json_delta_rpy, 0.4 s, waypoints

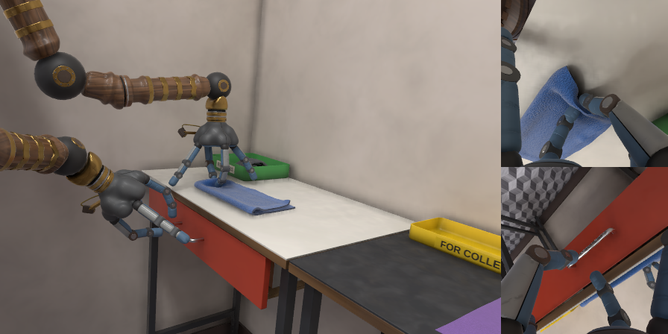R 479 80 757, 79 -1 -62, 62 0 79, 34, tips 0 -27 179, 146 0 157, 0 27 179, -146 0 157. L 689 190 818, -1 -9 -100, 8 99 -9, 4, tips 0 1 177, 132 0 169, -1 -22 177, -136 0 165. Base. Camera 95 -779 1096, 59 79 -19, 81 -58 8

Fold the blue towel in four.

{"right": {"position": {"x": 0.1, "y": 0.3, "z": -0.2}, "thumb": {"thumb_x": 0.0, "thumb_y": -0.5, "thumb_z": 0.1}, "index": {"index_x": -0.2, "index_y": 0.0, "index_z": 0.5}, "middle": {"middle_x": 0.0, "middle_y": 0.5, "middle_z": -0.1}, "ring": {"ring_x": 0.3, "ring_y": 0.0, "ring_z": 0.4}}, "left": {"position": {"x": 0.1, "y": -12.9, "z": 39.8}, "rotation": {"roll": 3.2, "pitch": 0.1, "yaw": 0.1}, "grip": 0.00, "thumb": {"thumb_x": 0.0, "thumb_y": -20.3, "thumb_z": -14.9}, "index": {"index_x": -4.9, "index_y": 0.0, "index_z": 3.2}, "middle": {"middle_x": 0.1, "middle_y": 29.6, "middle_z": -17.9}, "ring": {"ring_x": 12.1, "ring_y": 0.0, "ring_z": 7.2}}, "base": {"forward": -0.1, "left": 0.0, "turn_left": 0.0}}
